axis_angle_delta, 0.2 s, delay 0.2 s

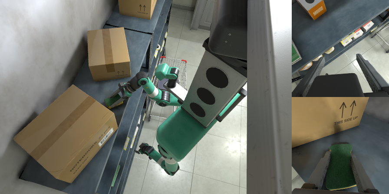R 424 252 1644, 31 73 -61, 92 -39 0, 47. L 238 200 984, 48 0 -88, 0 -100 0, 80. Base. Camera -89 506 2661, 34 -36 -87, -70 -72 3

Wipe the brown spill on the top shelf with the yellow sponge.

right position: -1.5 2.1 -0.1; rotation: -0.01 0.02 1.00 3.6; gripper: 4.5
left position: 0.0 0.0 0.0
base: 0.0 0.0 0.0
